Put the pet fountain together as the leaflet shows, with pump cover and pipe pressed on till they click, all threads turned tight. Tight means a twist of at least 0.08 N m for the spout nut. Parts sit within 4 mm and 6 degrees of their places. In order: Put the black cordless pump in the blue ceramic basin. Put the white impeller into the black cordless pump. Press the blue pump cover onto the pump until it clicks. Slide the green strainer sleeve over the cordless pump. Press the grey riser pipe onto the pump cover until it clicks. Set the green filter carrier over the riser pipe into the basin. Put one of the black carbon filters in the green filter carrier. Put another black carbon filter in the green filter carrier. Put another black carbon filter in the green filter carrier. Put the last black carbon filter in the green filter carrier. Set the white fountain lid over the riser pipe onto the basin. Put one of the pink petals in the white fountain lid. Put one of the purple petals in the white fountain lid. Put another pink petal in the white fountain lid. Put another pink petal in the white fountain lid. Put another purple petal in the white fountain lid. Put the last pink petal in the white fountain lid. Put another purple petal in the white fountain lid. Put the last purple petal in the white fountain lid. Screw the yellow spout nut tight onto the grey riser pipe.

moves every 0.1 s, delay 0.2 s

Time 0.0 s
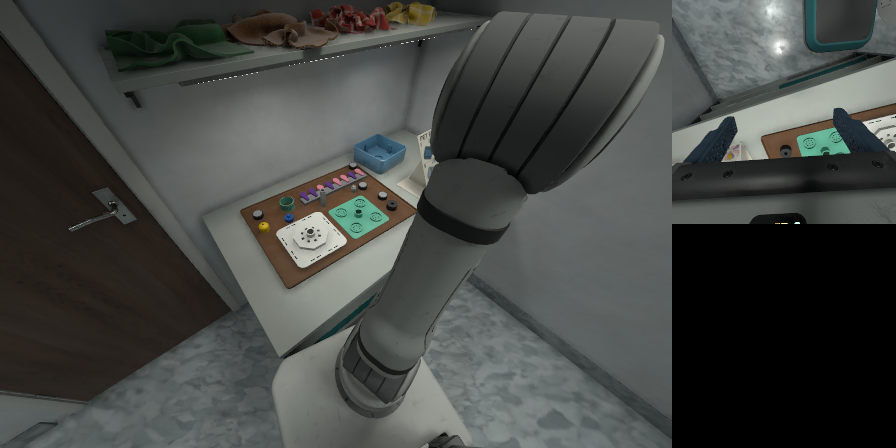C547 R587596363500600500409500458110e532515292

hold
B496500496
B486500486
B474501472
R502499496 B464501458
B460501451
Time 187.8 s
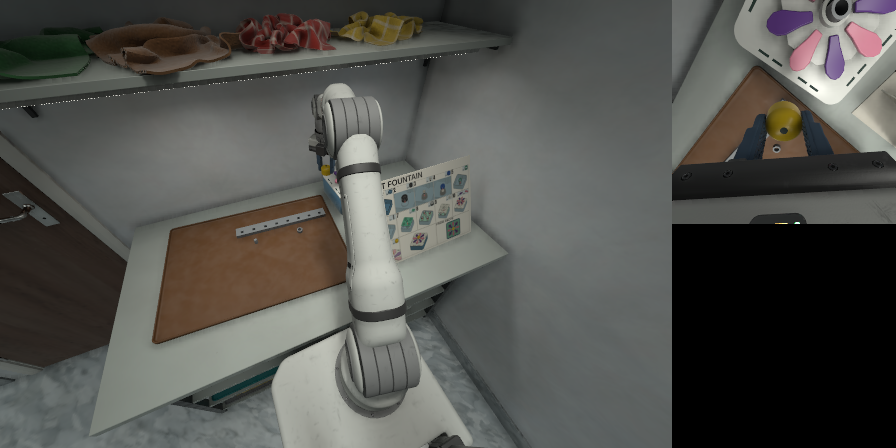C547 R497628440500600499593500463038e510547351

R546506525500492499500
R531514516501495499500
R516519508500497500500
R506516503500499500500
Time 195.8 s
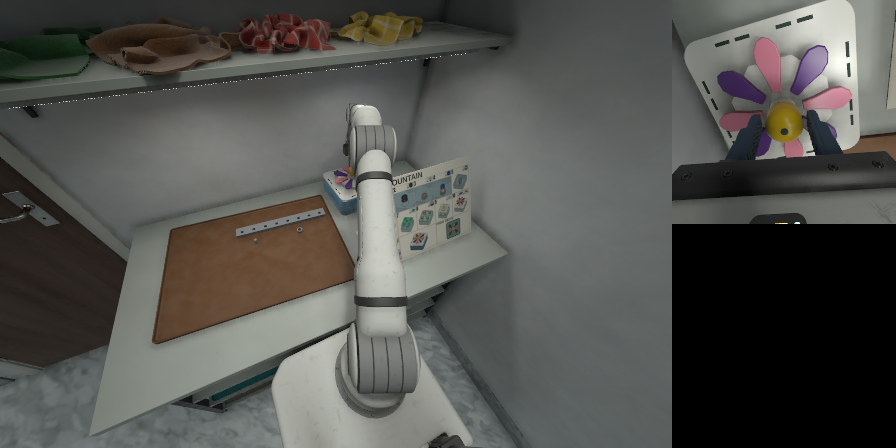C547 R518642454500600499541499409050e519564364

R500500500500441500460
R500500500500462500460
R500500500500485500460
R500499500500498500460
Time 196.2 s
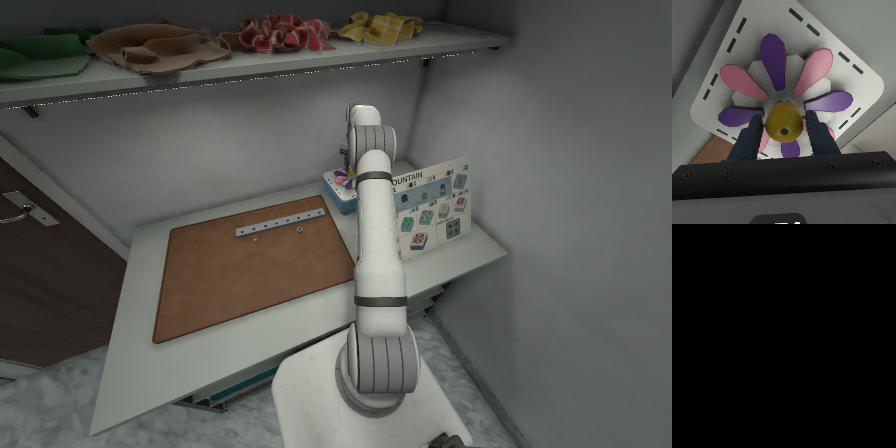C547 R518642454500600499596499473040e519564364

R500500500500504500500
R500503500500525500500
R500506499500547500500
R501507500500560500500
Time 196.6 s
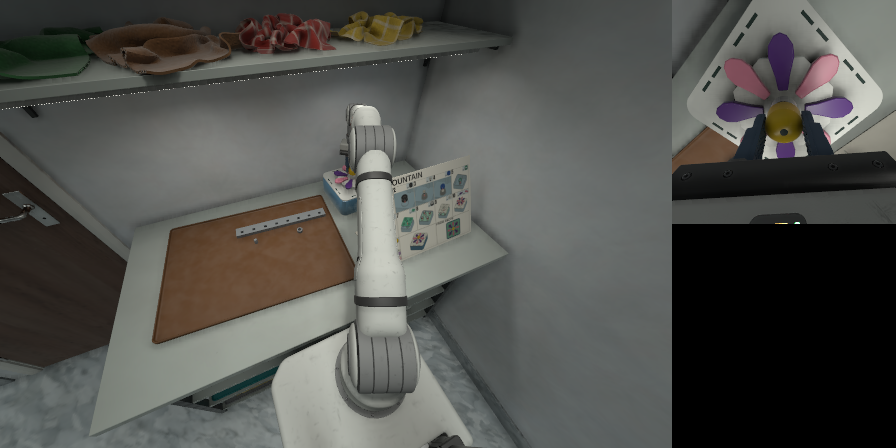C547 R518642454500600499595499470038e519564364

R501507500500563500500
R500507500500563500500
R500507500500563499500
R500507500499563499500
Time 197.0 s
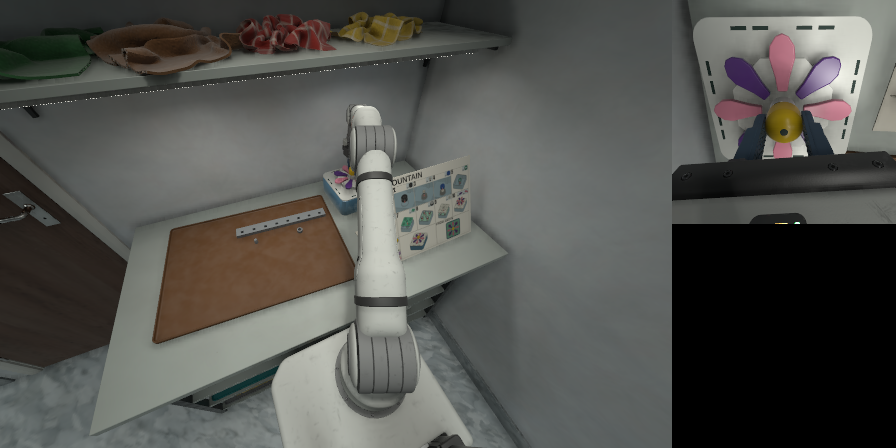C547 R518642455500600500533500406038e520564364

R501507500499563500500
R501507500500563500500
R501507499500564500500
R500507499499564500500
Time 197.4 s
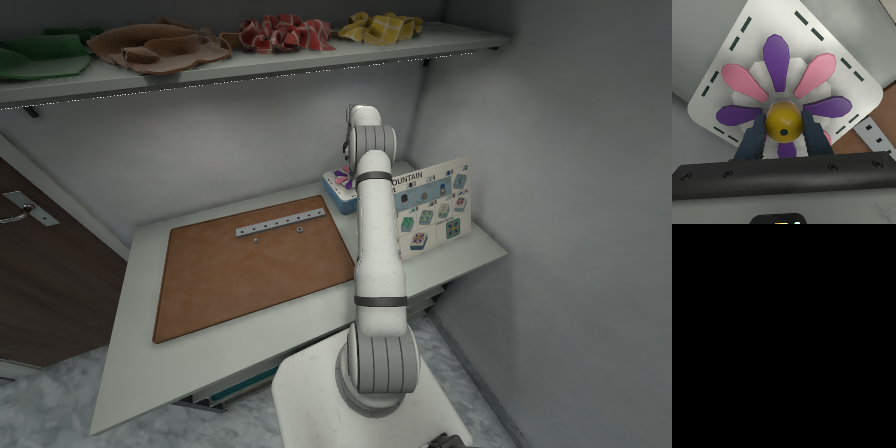C547 R518642455500600500458500409038e519564364

R500507500499563500500
R500507500499563500500
R500507499499563500500
R500507499499563500500
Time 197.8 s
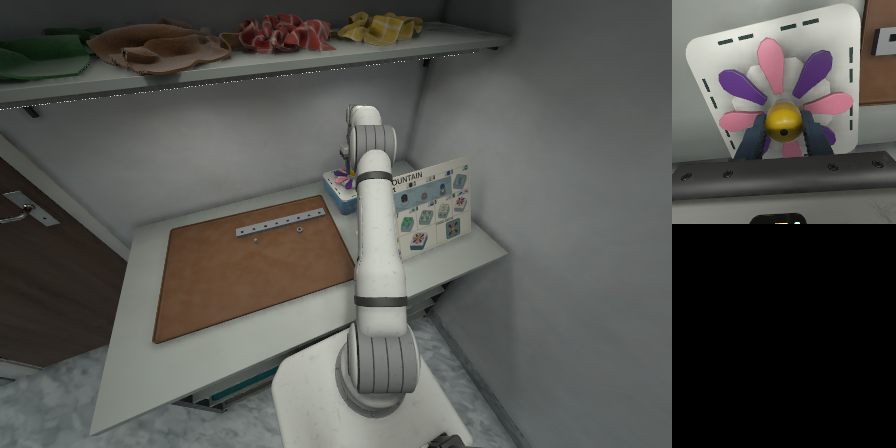C547 R518642455500600500403500475038e519564364

R500507499499563500500
R500507500499564500500
R500507499499564500500
R500507499499563500500
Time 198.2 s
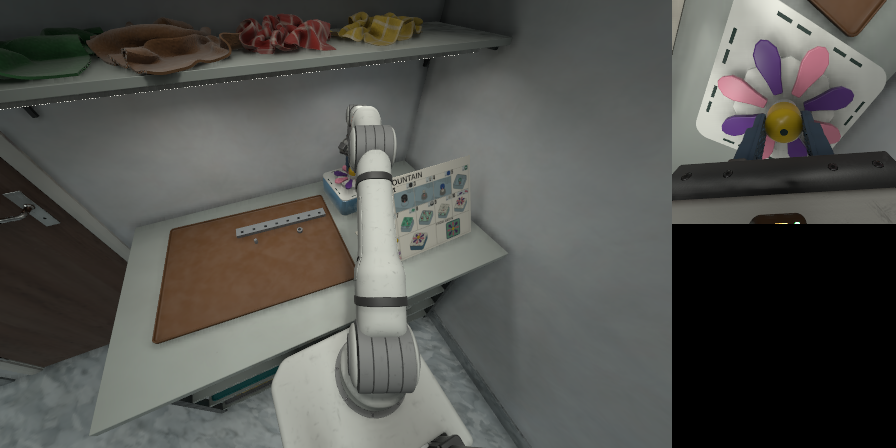C547 R518643455500600500426500567038e519564364

R500507499500563500500
R500507500500563500500
R500506500499564500500
R500505500499564500500
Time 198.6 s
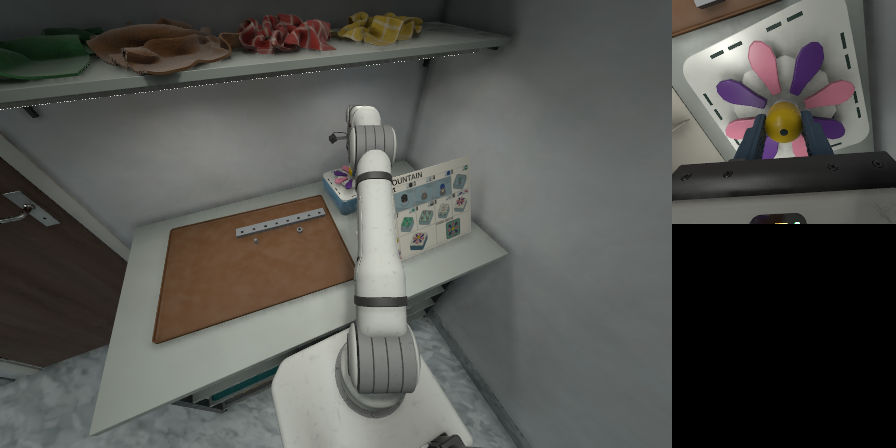C547 R518643454500600500494500600038e519564364

R500503500500563500500
R500502499500563500500
R500500500500559500500
R500500500500539500500
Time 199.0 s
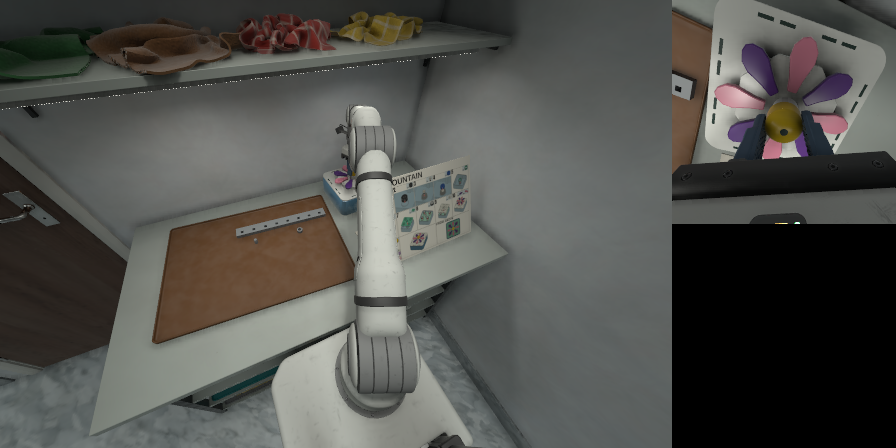C547 R518643454500600499573500568038e519564364

R500500500500516500500
hold
hold
R500500499500500500512
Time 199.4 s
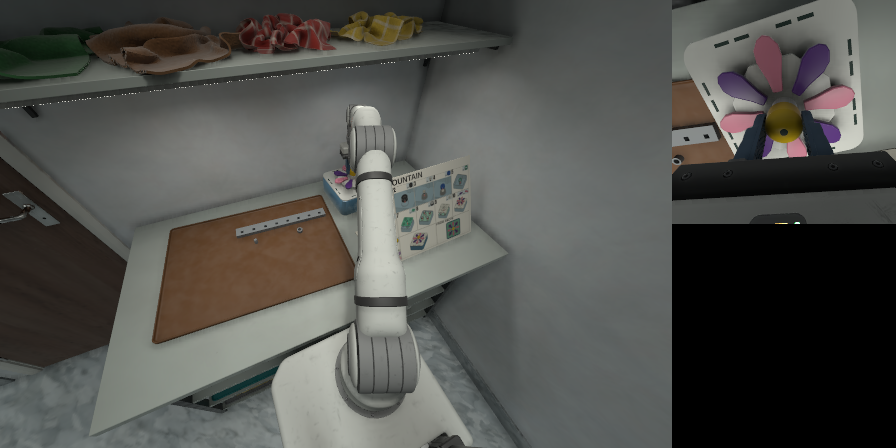C547 R518643454500600499596500528038e519564364

hold
hold
hold
R500500500500496500500
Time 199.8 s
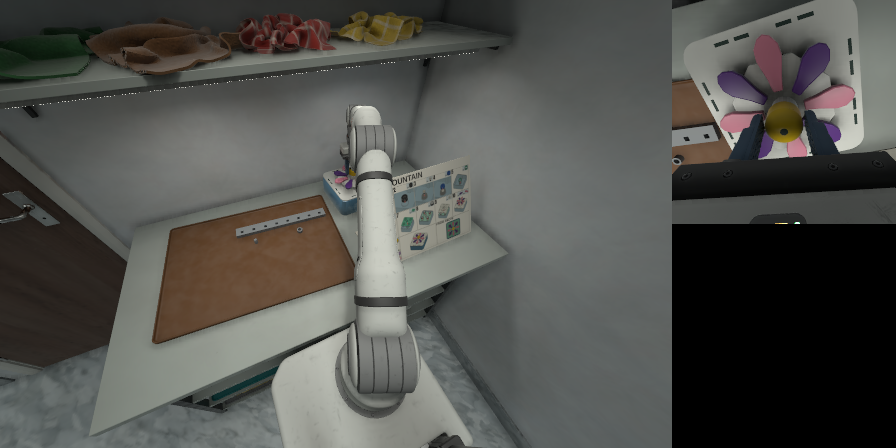C547 R518643454500600499596500528050e519564364

R500500500500476500500
R500500500500453500500
R500499500500440500500
R500499500500438500500
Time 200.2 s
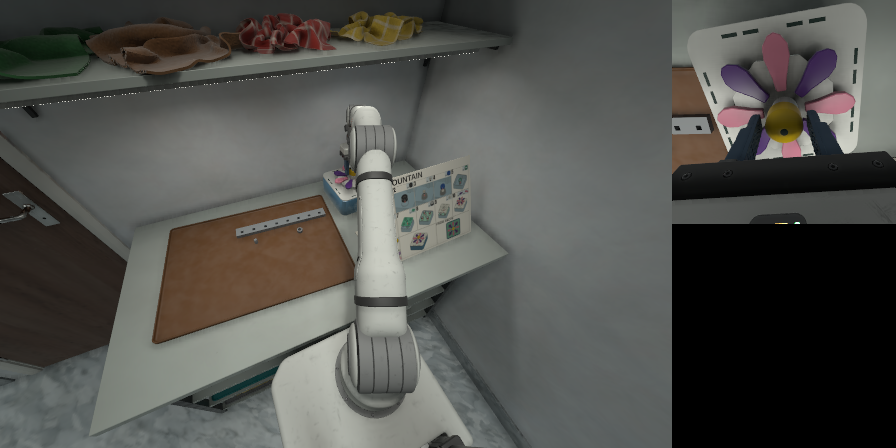C547 R518643454500600499588500548050e519564364

R500499500500437500500
R500500500500437500500
R500500500500437500500
R500500500500438500500
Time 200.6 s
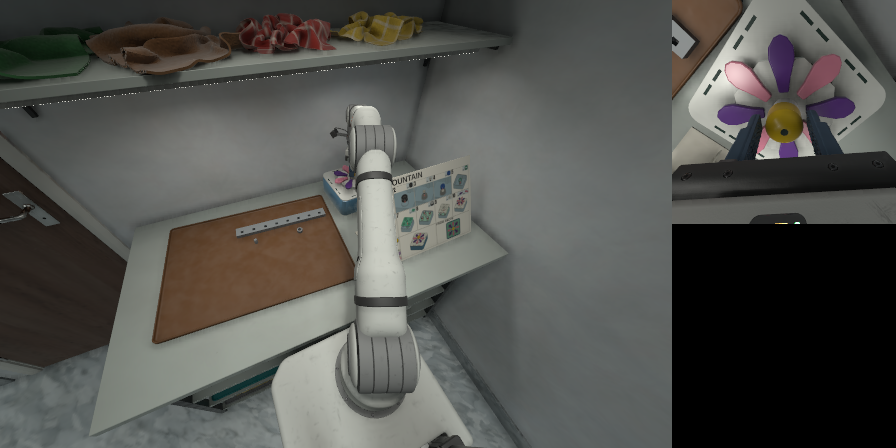C547 R518643454500600500518500598050e519564364

R500500500499438500500
R500500499499437500500
R500500499500437500500
R500499500500437501500
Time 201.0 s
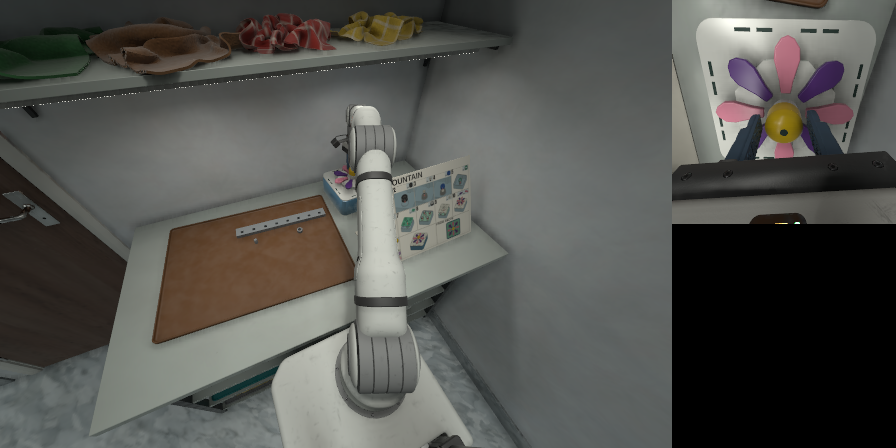C547 R518643454500600499436501577050e519564364

R501499500500438500500
R501501500500438500500
R500500499500437500500
R500499500500437500500
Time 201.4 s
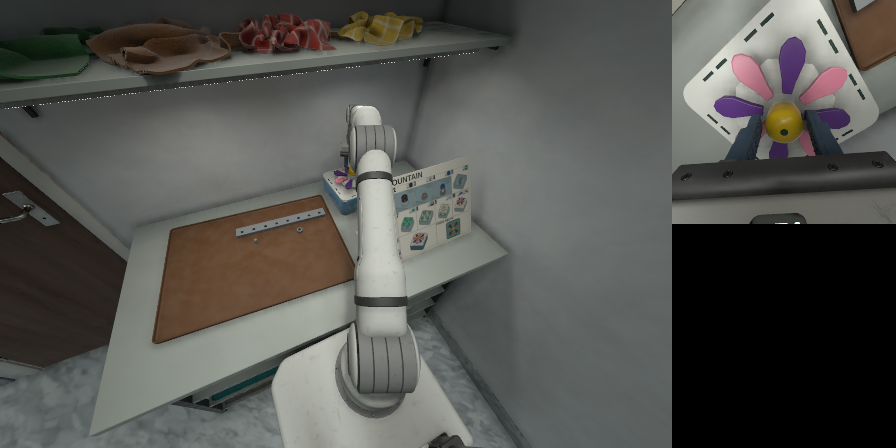C547 R518643454500600500400500500050e519564363

R500499500500437500500
R500500500500438500500
R500500500500438500500
R500500500500437500500
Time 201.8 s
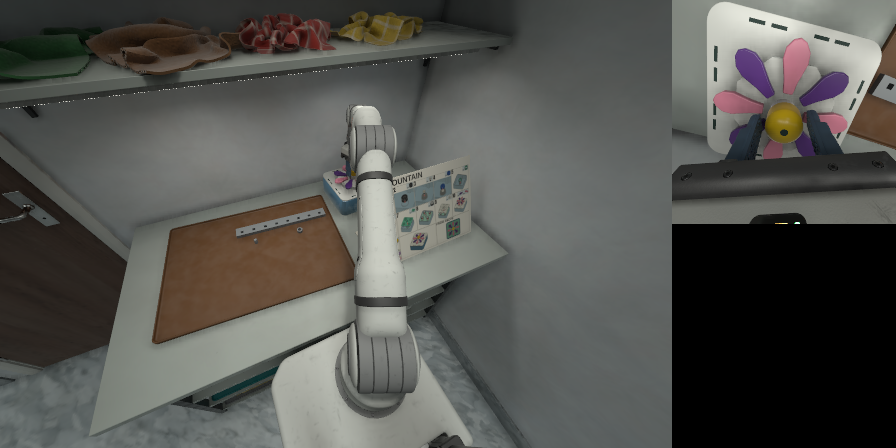C547 R518643454500600500437500422050e520564363

R500500500500437500500
R500500499500437500500
R500500499500438500500
R500500500500438500500
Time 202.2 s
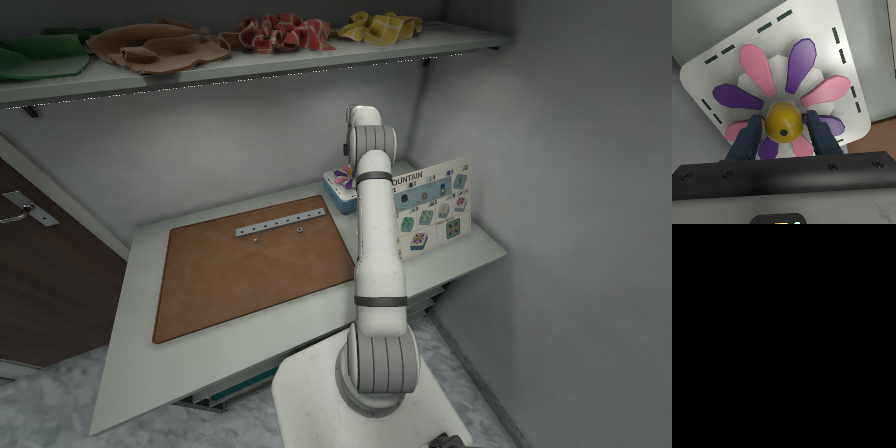C547 R518643454500600499520499402050e520564364

R500499500500437500500
R500499500500441500460
R500499500500462500460
R500500500500485500460
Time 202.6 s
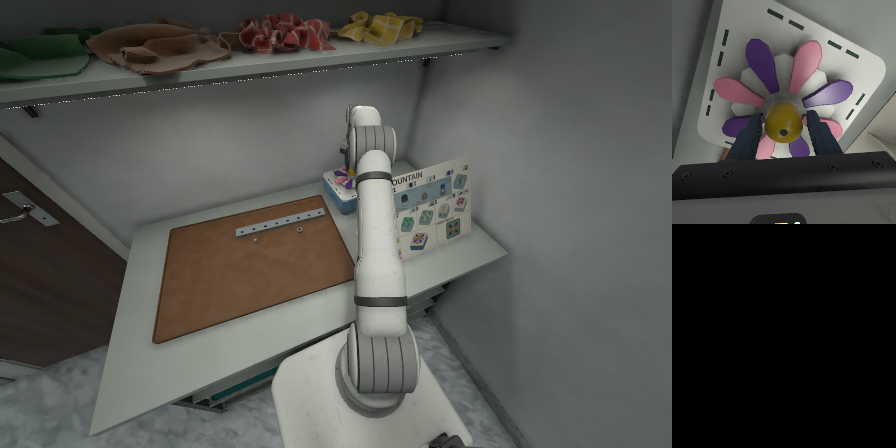C547 R518643454500600499588499453050e519564364

R500500500500497500460
R500500500500500500490
R500500500500500500490
R500501500500504500490
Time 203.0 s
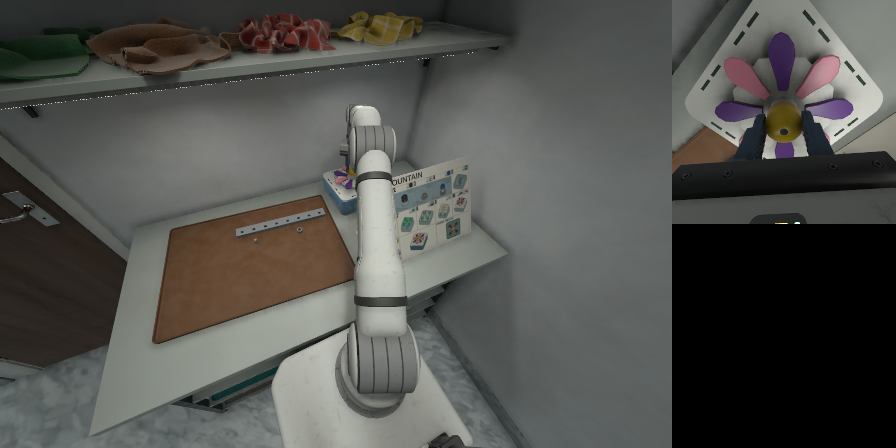C547 R518643454500600499597499475039e519564364

R500504500500525500500
R500507500500547500500
R500508500500560500500
R500508500500563500500
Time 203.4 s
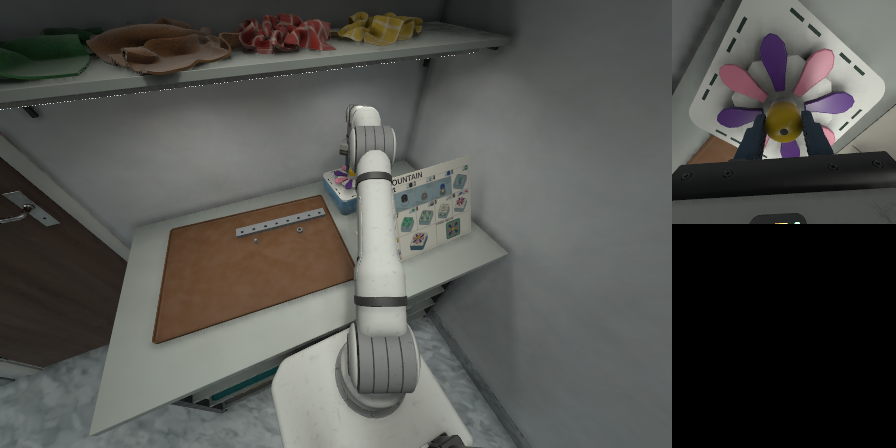C547 R518643455500600499584499446039e519564364

R500508500500564500500
R500508500500563500500
R501508500500563500500
R501508500500563500500
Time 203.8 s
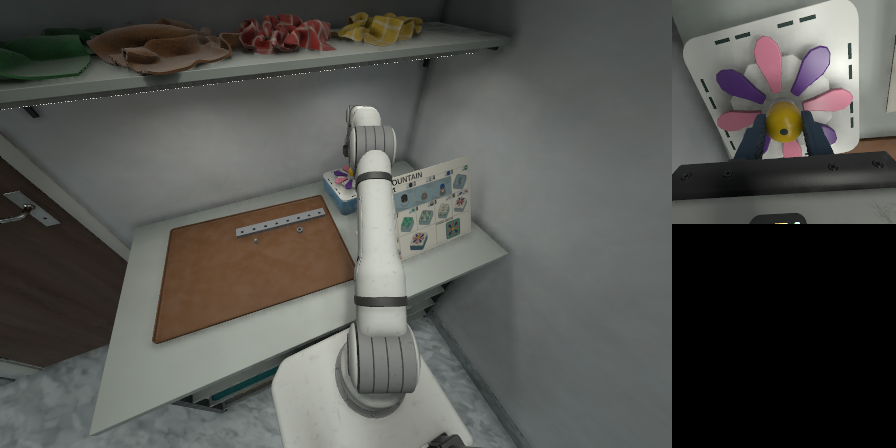C547 R518643455500600500522500403039e519564364

R501508500499564500500
R500508500499564499500
R500508500499564499500
R501508499499563499500
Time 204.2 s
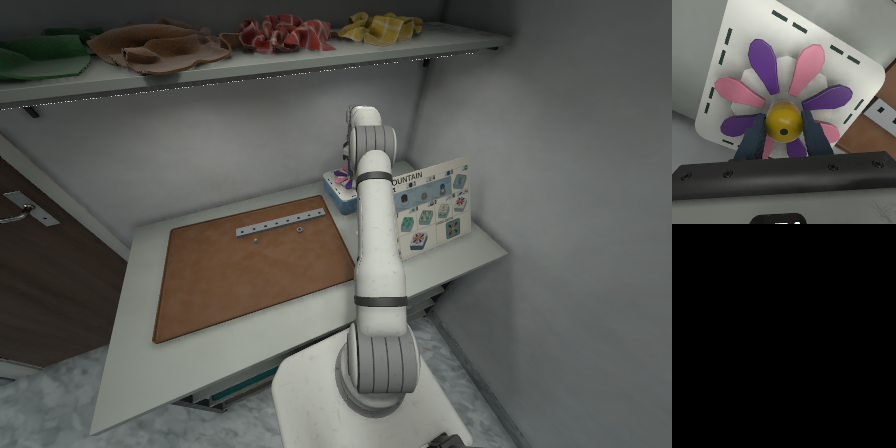C547 R518643455500600500431500428039e519564364

R501508499500563500500
R501508499499563500500
R500508499499564500500
R500508500499564500500
